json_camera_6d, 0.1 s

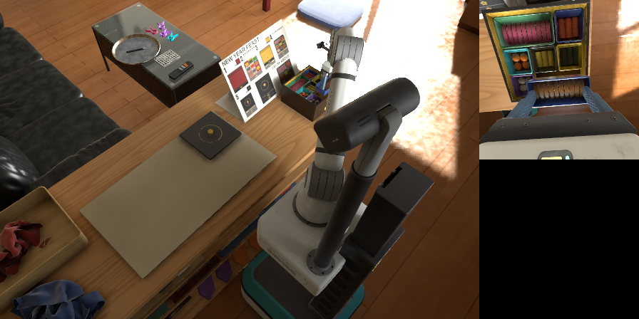R 398 -348 1687, 1 58 81, 71 -58 41, 94. Base. Camera 1308, 0 -59 -81
{"arm": {"position": [0.398, -0.348, 1.687], "rotation": [-0.709, -0.572, 0.413, 0.705, -0.579, 0.409], "gripper": 0.094}, "base": [0.000, 0.000, 0.000]}

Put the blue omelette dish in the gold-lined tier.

{"arm": {"position": [0.398, -0.337, 1.703], "rotation": [-0.709, -0.574, 0.411, 0.705, -0.581, 0.407], "gripper": 0.099}, "base": [0.000, 0.000, 0.000]}
